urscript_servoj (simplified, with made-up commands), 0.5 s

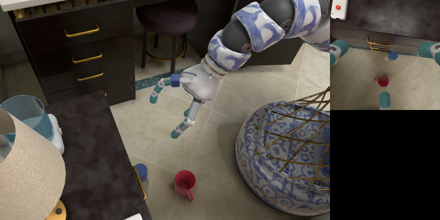R joints -36 13 -29 21 -53 -31 110, 539 483 805, 38 37 -85, 41 -89 -21, 102, tips 0 -62 147, 50 29 147, -50 29 147. Torso joints 435. Camera 448 885 1410, 15 -55 -82, -93 -35 6
servoj([-0.6325, 0.2236, -0.5008, 0.3723, -0.9189, -0.5453, 1.9201])
rq_move(71)
set_thumb([0.000, -0.062, 0.147])
set_index([0.050, 0.029, 0.147])
set_middle([-0.050, 0.029, 0.147])
set_torso([0.435])

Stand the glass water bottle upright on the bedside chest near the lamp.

servoj([-0.5382, 0.1916, -0.4908, 0.3617, -0.7909, -0.4922, 1.4287])
rq_move(64)
set_thumb([0.000, -0.061, 0.146])
set_index([0.053, 0.031, 0.147])
set_middle([-0.053, 0.031, 0.147])
